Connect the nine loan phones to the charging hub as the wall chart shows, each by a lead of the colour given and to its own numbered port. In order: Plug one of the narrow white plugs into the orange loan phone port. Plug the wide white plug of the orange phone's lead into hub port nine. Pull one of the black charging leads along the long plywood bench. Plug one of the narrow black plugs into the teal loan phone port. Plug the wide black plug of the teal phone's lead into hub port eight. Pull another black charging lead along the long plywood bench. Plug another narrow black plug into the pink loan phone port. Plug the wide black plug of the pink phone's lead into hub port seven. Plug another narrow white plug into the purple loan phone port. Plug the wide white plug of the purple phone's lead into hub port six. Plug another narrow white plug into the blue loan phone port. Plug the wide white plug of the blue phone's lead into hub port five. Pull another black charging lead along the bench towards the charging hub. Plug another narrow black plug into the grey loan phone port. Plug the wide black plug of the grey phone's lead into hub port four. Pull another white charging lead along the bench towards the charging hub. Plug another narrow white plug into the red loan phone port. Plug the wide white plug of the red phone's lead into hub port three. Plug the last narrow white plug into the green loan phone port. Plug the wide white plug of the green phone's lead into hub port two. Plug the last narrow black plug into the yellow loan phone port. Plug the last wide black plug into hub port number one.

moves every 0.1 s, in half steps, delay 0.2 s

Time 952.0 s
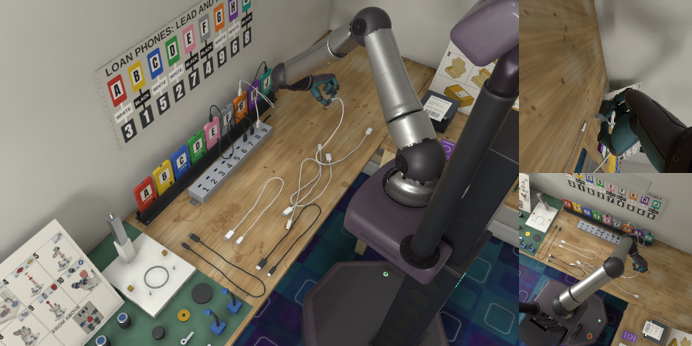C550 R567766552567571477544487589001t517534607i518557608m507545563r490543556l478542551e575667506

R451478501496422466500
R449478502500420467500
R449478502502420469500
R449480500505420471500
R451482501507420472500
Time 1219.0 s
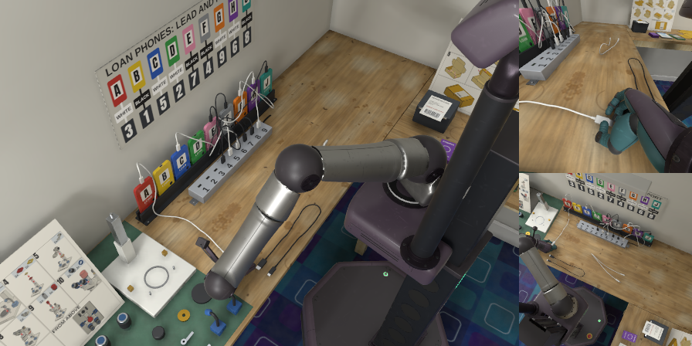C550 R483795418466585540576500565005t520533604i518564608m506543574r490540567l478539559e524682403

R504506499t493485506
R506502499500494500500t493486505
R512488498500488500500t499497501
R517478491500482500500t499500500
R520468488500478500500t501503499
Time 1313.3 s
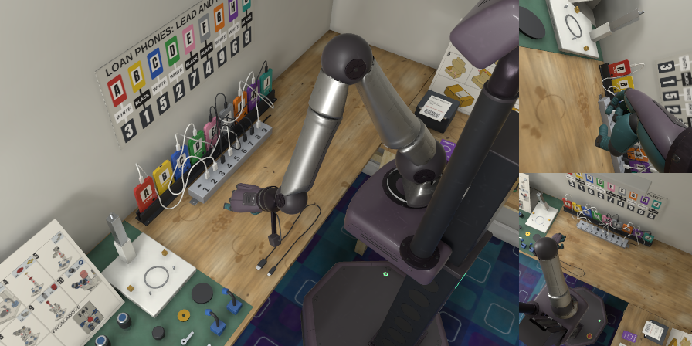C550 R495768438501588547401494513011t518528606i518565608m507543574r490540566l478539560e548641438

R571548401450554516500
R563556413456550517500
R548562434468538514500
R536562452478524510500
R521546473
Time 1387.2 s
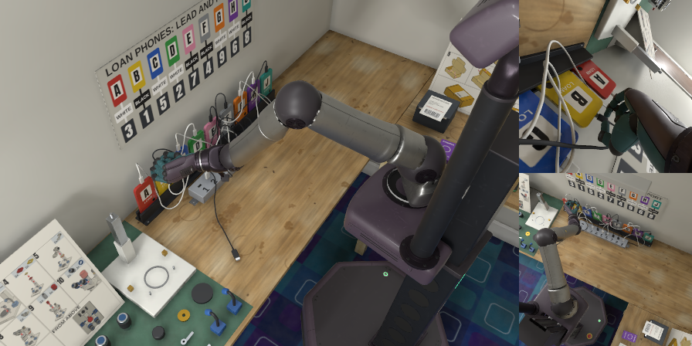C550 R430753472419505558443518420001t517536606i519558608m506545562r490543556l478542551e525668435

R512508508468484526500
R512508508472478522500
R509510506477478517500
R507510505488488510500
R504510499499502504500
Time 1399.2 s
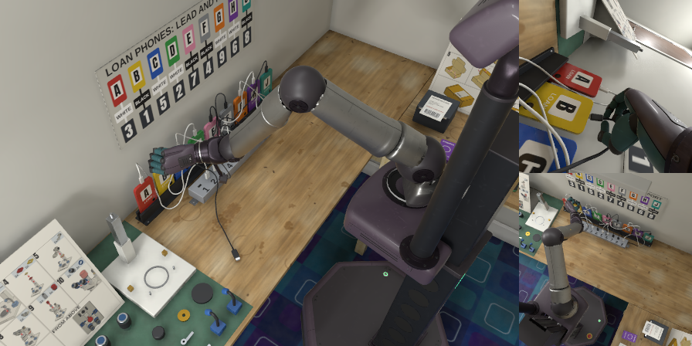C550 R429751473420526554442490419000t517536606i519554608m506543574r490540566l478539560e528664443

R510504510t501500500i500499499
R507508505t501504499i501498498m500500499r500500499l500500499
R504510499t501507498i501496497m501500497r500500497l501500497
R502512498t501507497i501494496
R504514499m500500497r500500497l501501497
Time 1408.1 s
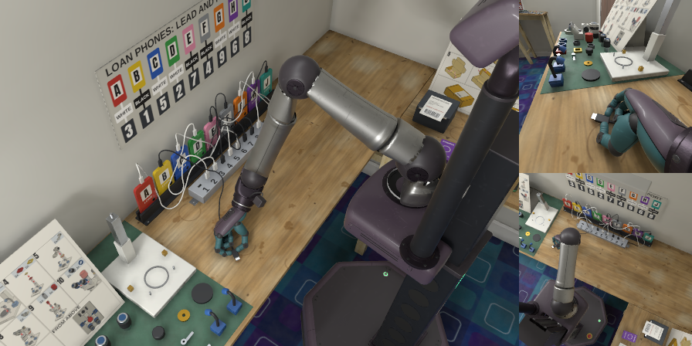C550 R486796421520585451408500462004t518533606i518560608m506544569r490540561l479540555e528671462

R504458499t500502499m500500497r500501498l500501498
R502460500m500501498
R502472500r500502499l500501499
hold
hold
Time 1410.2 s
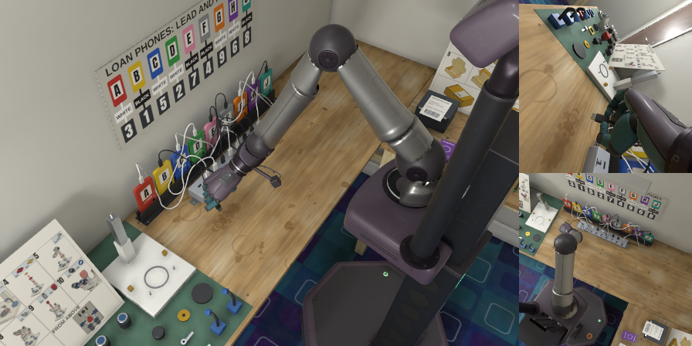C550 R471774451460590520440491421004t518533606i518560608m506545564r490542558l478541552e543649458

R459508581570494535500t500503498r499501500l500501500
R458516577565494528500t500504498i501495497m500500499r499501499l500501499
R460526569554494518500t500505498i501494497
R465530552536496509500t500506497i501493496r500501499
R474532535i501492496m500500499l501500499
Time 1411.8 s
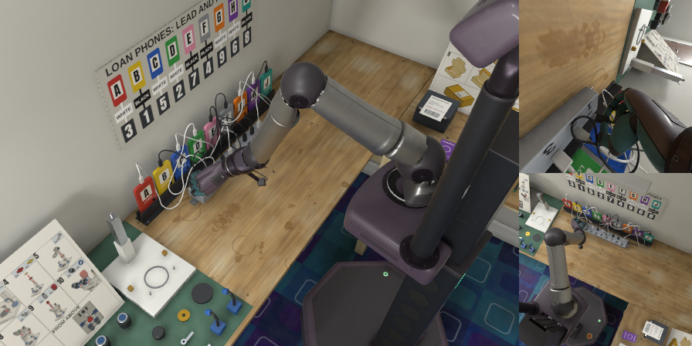C550 R456779476435548559446525420004t518533606i518560608m506545565r490542557l478541552e528663445

R502504500
R502502500496500503500
R504500499491500506500
R504498501486500511500
R505498503482500514500
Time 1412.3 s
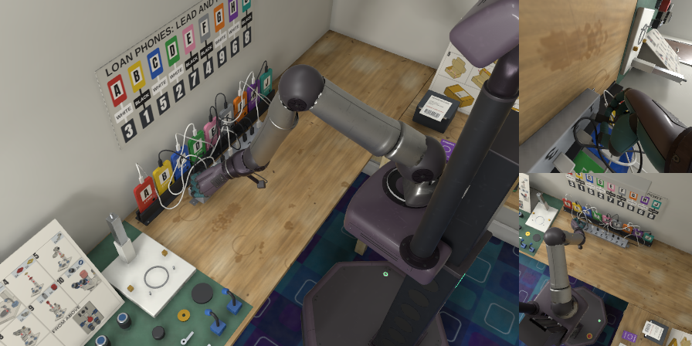C550 R456780476435548559445525420004t518533606i518560608m506545565r490542557l478541552e527665445

R505500505482500514500
R507500505482498514500
R507500507482500514500
R507502507484500511500
R505504505487500509500t501504498
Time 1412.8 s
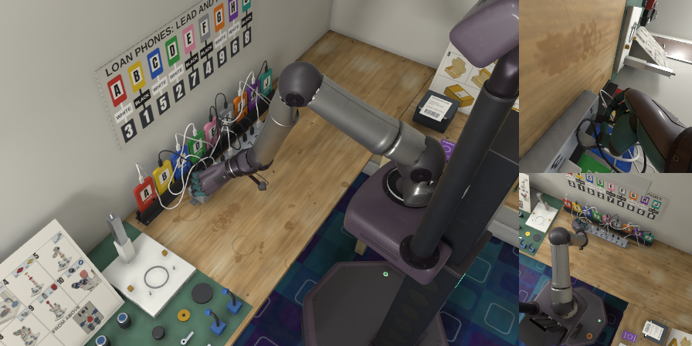C550 R456781476431549554444511418004t518533606i518560608m506545565r490542557l478541552e527667451

R505504505489500508500t501505498i501494497m500500499
Rt501506498i501493497r500501499l500501499
Rt501507497i501492496m500500498
Ri502491496
Rt502508496
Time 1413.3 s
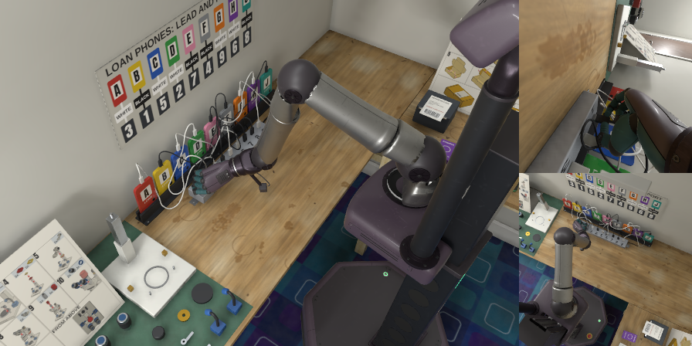C550 R456781477428549549443500418004t517533606i518560608m506545564r490542557l478541552e527669456

hold
Rt501508496
hold
Rt501510495i501489494
Rt502517491i503483489m500500501l501500501
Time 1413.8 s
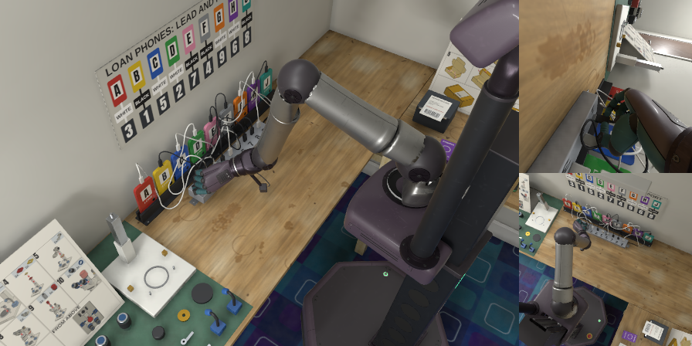C550 R456781477428549549443499417004t517533606i519560608m506545563r490543556l478542551e527669456

R503502504t503521488i504479486l501500500
R503504504500502500500i505479486
R503506504500506500500t504521487m500500499
R503508504500512500500
R505510503500516500500
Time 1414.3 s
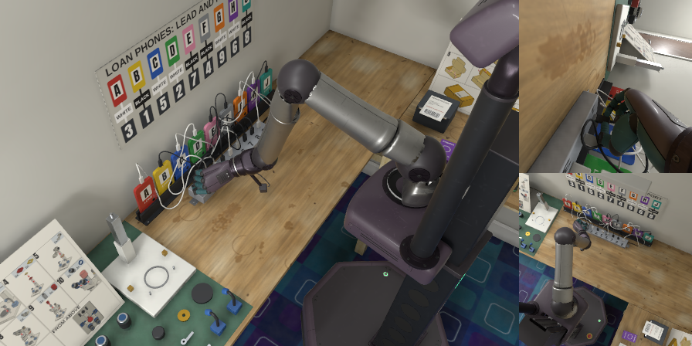C550 R456781477428548549443499418003t517533606i518560609m506545564r490543556l478542551e527669456

hold
R506510501502504498500
R506510501502494498500
R507512503500486498500
hold
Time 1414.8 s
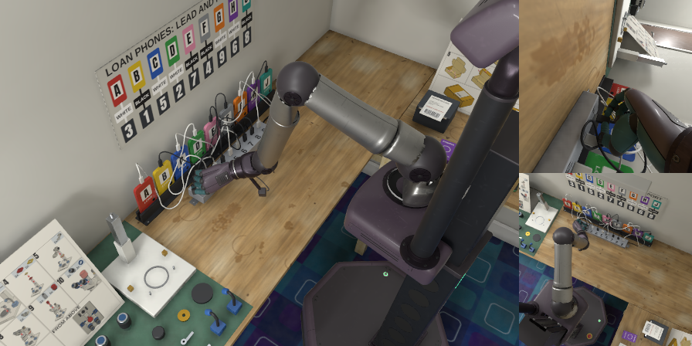C550 R457781477431548554438499422003t516533606i518560609m506545563r490543556l478542551e526670455

R505510503500492498500
hold
R505508503
hold
hold
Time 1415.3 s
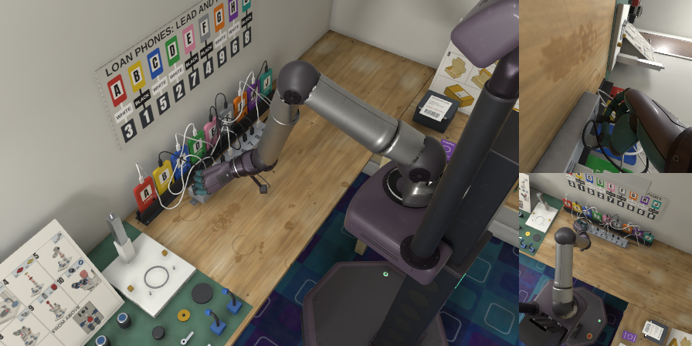C550 R457782477428549549443499418003t516534606i518560609m506545563r490543556l478542551e526670456

R503504504500500500500t504519489i505480487m500500501
R502500502t502510496i502490493m500499505r500498503l501499503
R502498502t502499500i500502498m500498508r500498507l501497505
R502496502t501494501i499506499m500500506r500498508l500498504
R498490502t501493502i499507500m500500503
R496482503500502502500t501493502m500500502r500499503l500500502
R493478503500518502500t501495500i500501500m500500504r500500502
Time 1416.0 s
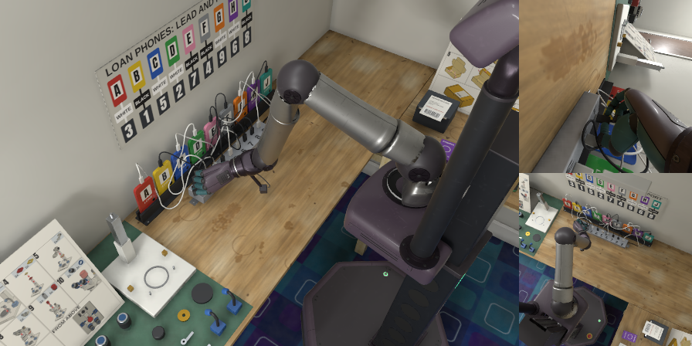C550 R457782477428549549443499418007t517531606i518564607m506543570r490541564l479539556e527670456

R493478503498536500500
R494484499496550501500l500500502
R498488498496556501500t500501500
R502494498498560500500t499502500
R504496497498558500500l501500501
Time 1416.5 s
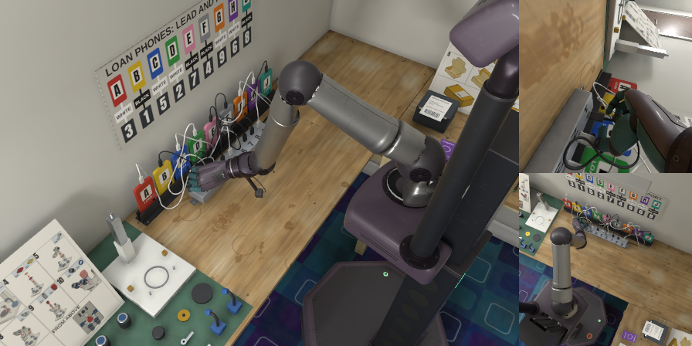C550 R455778478439549562428497430014t518525607i517567608m506543574r490540566l478539558e527667452

R506498497498542500500t500502500
Rt500501500
hold
hold
hold
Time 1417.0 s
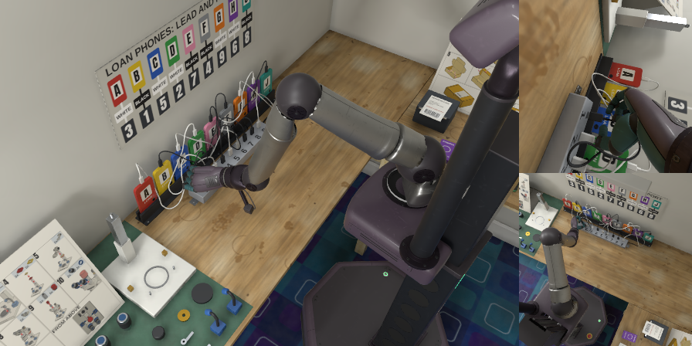C550 R456778478459550576411496455012t517528607i517567608m506543574r490540566l479539559e526666440

hold
R500498500499500504500t500504500i500495500
R500496502497500507500
R500498502497500507500t500504500i501495500
R502498502497500507500i501495500
R507500503497500507500t500502500i501495500
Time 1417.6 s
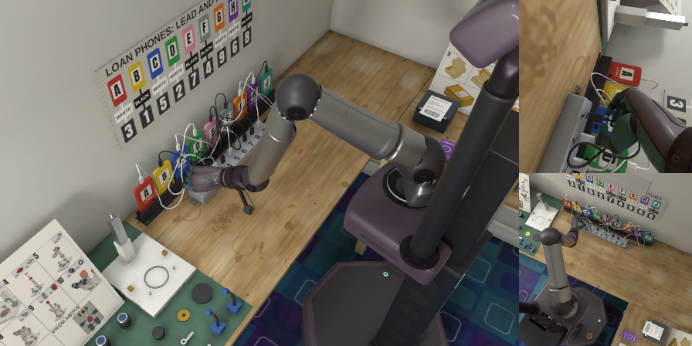C550 R456778478459550576411494456007t517531607i518563608m506543574r490540566l479539559e525667440

R511500506497500507500t500499500i500499500
R511504506t501504497i501495497m500500499r500500499l500500499
R509506504t500503500i500498500m500500501r500499500l500500501
R507508503t500504500l500500501
R506510501t500499500m500500501
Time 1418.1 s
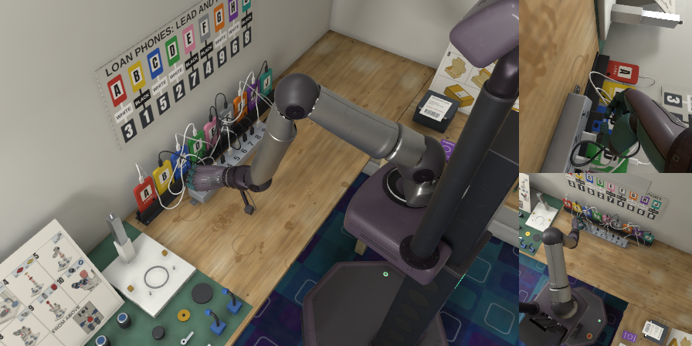C550 R457778479457550575411490456001t518534605i519557607m506543573r490540566l479539559e525668442

R502514502t501502498i501496498m500500499r500501499l500500499
R500516500m500500498r500501498l500500498
R502518502t500503499m500500497r500500498l500500497
R506520501r500500498
Rt501503499i501494498m500500498r500501498
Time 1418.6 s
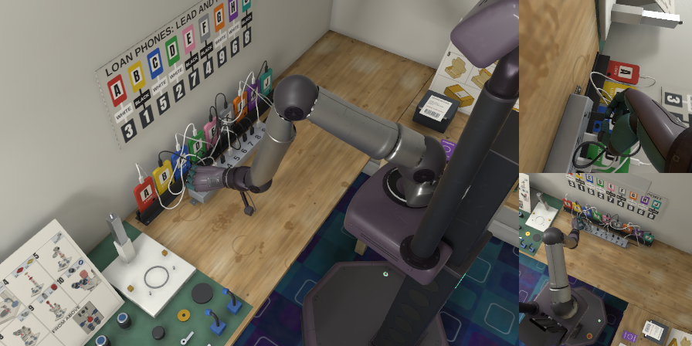C550 R456779479456549575411489456000t518536605i519558607m506543573r490540565l479539559e524669442

Rt501503499m500500498r500501498l500501499
R509508504t501504499i501493498l500501499
R509502504t501505498i501492497m500500498r500500498l500501499
R509500504l501500499
Rt502506497i502491496
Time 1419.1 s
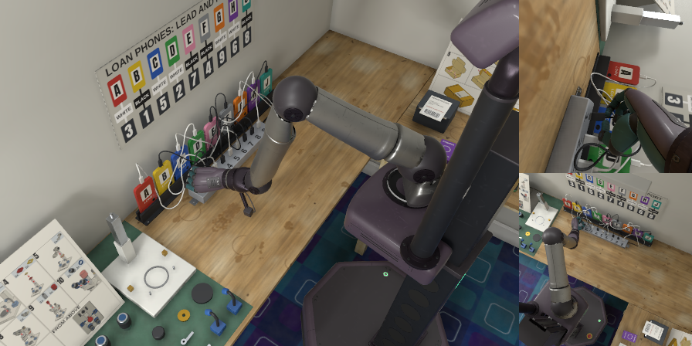C550 R456779479456549575411489456000t517537605i518558607m506543570r490541562l478540556e524670442

Rt501506497i502491496m500500499r500500499l500500499
Rt501507497i502490496r500501499l500500499
Rt501507496i502490495m500501498r500501498
Rt501508496i501489495l500500499
Rt501509495i501488494m500501498r499500498l500501498
Rt502508496i502490494m500500499r499500499l500500499
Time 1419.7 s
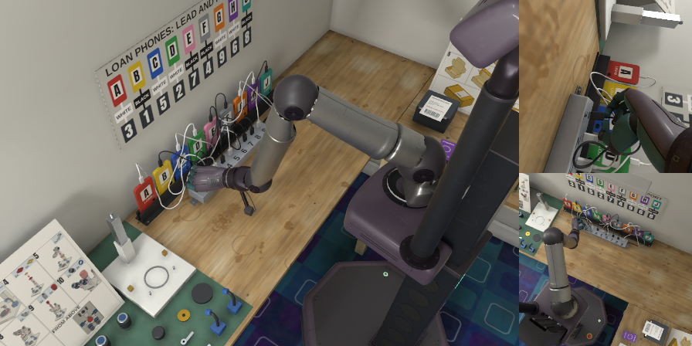C550 R456779479457549575411489456000t517537605i519557608m506544568r490542560l479540555e524669442

R506502501t501502499i501497497m500500502r500500502l501500502
R506500501t501495501i500505499m500497505l500500502
Rt501492503i499508500m500499508r500499506l501499505
Rt501490503i499508501r500499505l500499504
R504496499t500495501i499506501r500498504l501499503
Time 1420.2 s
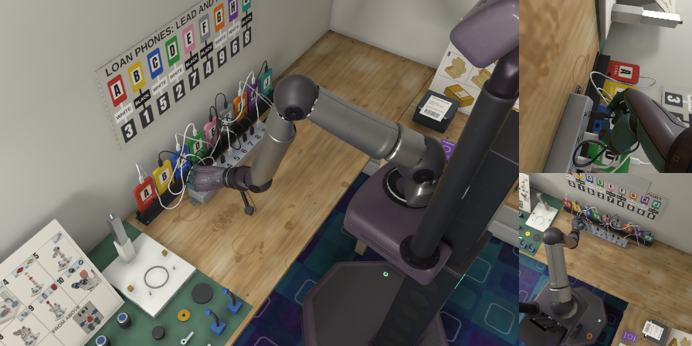C550 R457779479457550575411489456000t517538605i519557607m506544568r490542560l479540555e525669442

R502494500r500500502
R502494500i499502500r500500501l500500501
Ri500499500
Ri500498500
Rt500501500
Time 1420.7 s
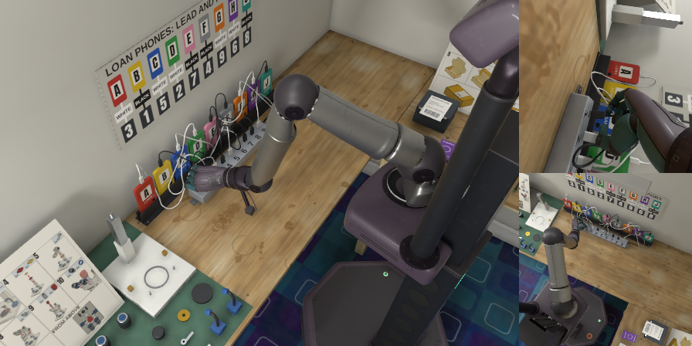C550 R457779479457550575411490456010t518529607i517566608m506543574r490540566l479539559e525668442

hold
R502498500t500504500i501495500
R497496496502500498500
R492494491503500493500i501495500
R492494491t500502500i501495500
R497496494500500500500t500502500i500496500
R507498505499500504500t500502500
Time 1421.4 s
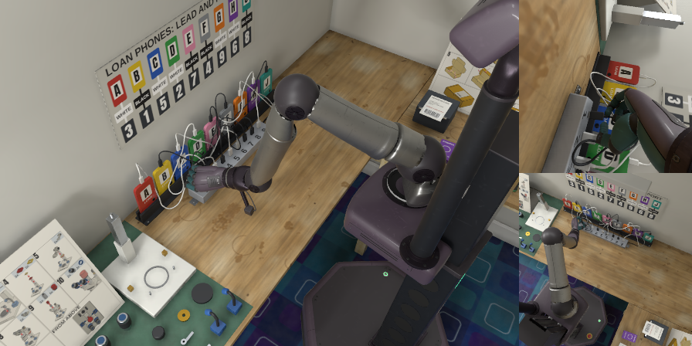C550 R457778479458550576411491456004t518533607i518560608m506543574r490540566l478539560e525668441

R515500515497500507500t500503500
R515504515t500505496i501493496m500500499r500500499l501500499
R510506508t502512492i503486492m500500497r500500497l501500497
R505508503t502515490i504483490m500500497
R504512499t501511493i502489494m500500497r500500497l501500497
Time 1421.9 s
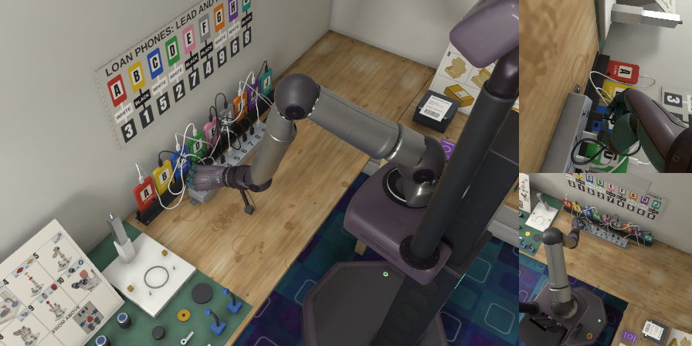C550 R457778479457550575411490456000t518537606i519556608m506543574r490540566l479539560e525668442

R504514497t501507497i500496500m500500497r500500497l501500498
R504518497t501505498i500498501m500500497l500500498
R504520497t501503499i500500502m500500497r500500497l500500498
R501522496m500500497l500500498
Rt501502499i500500502m500500497r500501497l500501498
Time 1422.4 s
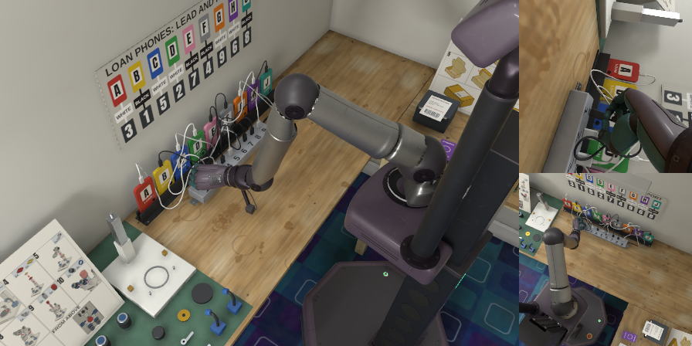C550 R458779480457549576411489456000t517538606i520549604m507543569r490540561l479539555e525669443

Ri499501502m500501499r500501499l500501499
R506510497t500501500m500501501r499501500l500501501
R506504497i499502503m500500503r500500502l500500502
R504502497m500500504r500500503l500499503
Rt501500500m500500504r500500503
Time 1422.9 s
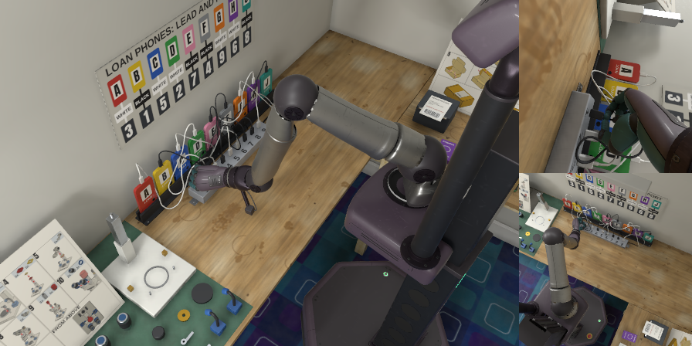C550 R457779480456549575411489456000t518538606i520550605m507544566r490541559l479540553e524669443

Rm500500504r500500503l501499503
Rr500500503
hold
Rm499500501l500500501
hold
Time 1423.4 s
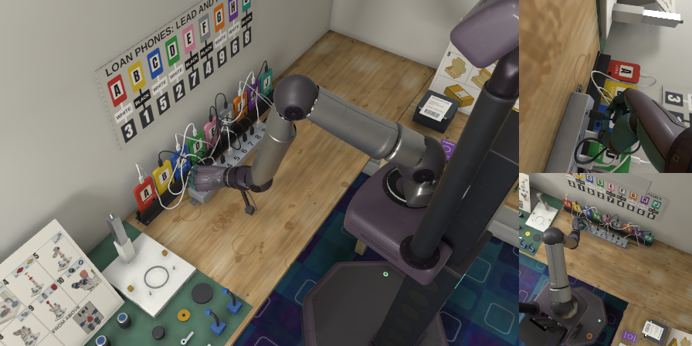C550 R457779480457550575411489456000t518537606i519551606m507543571r490541563l479539557e524669442

R504502501t499500500i500501501m500500501
R504500501t500497500i499506501m500500501r500500501l500500501
Rt500494501i499511502m500500502
Rt500493500i498512501r500500501
R502496500i499509501
R504494499i499505500
Ri500501500
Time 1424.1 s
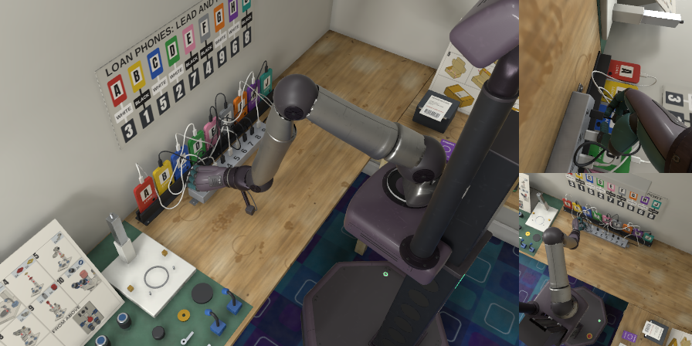C550 R457779480457550575411490456005t518532607i518561608m506543574r490541565l479539559e524669442

hold
R502496500i500499500
hold
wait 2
R508490490t500498500i500502500
R514480479
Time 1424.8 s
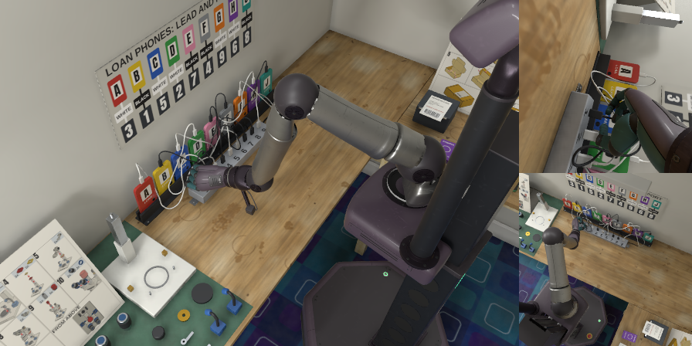C550 R458779480457550575411490456009t517530606i518565608m506543574r490541565l479539559e525668442

R526462456t500498500
R537448438
R549430417
R556424410
R544440431
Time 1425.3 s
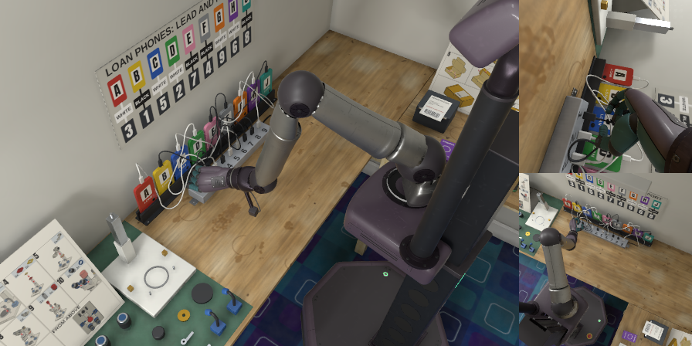C550 R461774474457550575411489456012t517528606i518567608m506543574r490541565l479539559e528663439

R527466460
hold
hold
hold
hold
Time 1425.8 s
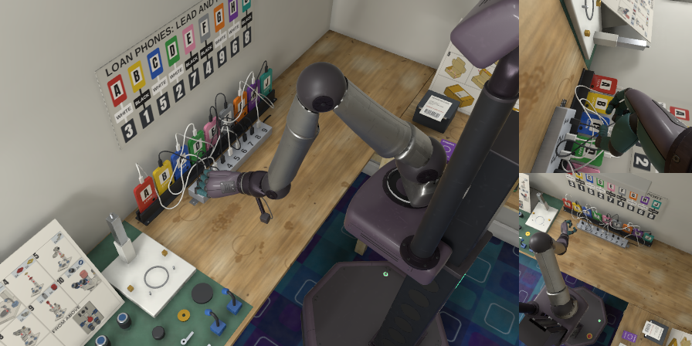C550 R468764462457550575411490456012t517527606i518567608m506543574r490541565l479539559e535653431

R518492501502504502500t498490501i498511500
R533488504504508501500i498513501
R554484516511514502500t498490502
R568486534515518501500t499494501
R582488554518522501500
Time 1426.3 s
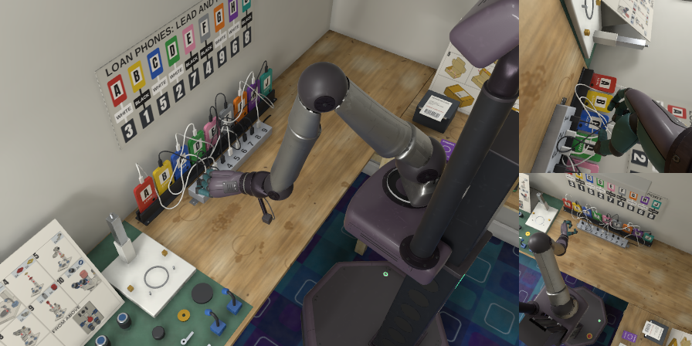C550 R471763462458548577410490458026t516519607i516577609m506543574r490541565l479539559e536652430

R589488571518524499500
R593488580520526498500
R594488586520526498500
R594490586520526496500
R592492584520526496500
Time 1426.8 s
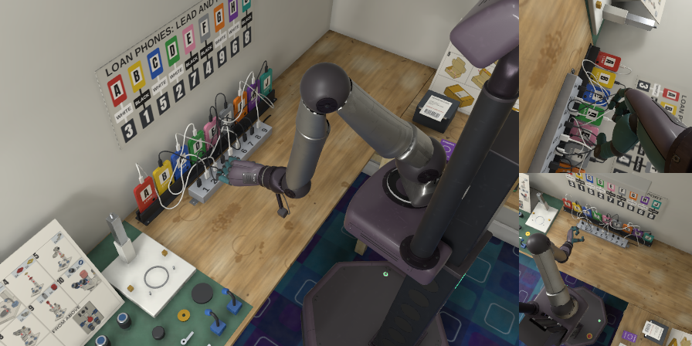C550 R488760475471539588404494471032t515514608i516579609m506543574r490541565l479539559e537651429

R585492579520524496500
R572494570518520497500
R550496547512514498500
R529496525
hold
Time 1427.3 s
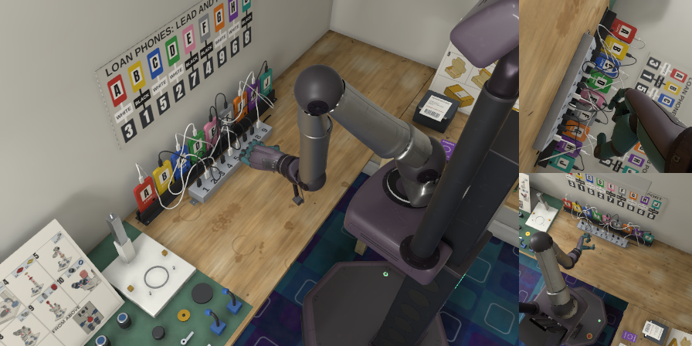C550 R505758491487527595401500487032t515514608i516579609m506543574r490541565l479539559e534654431

hold
hold
hold
hold
hold
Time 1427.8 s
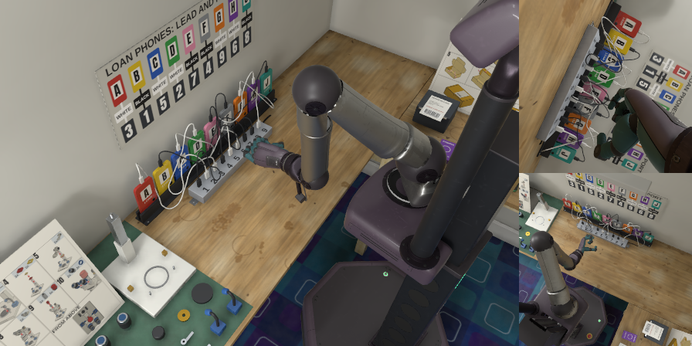C550 R507758493489526596401500489032t515514608i516579609m506543574r490541565l479539559e533655432

hold
hold
hold
R502500502
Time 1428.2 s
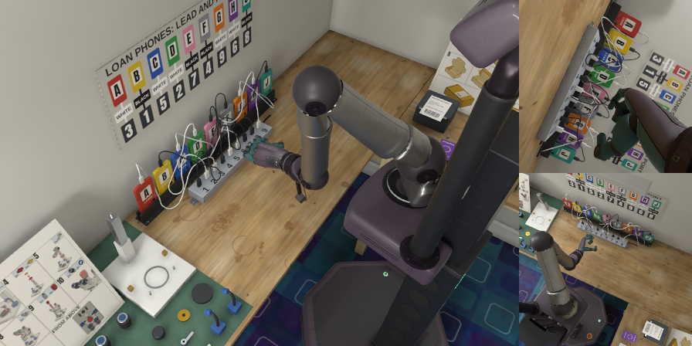C550 R507758493489526596401500489032t515514608i516579609m506543574r490541565l479539559e533655432

done
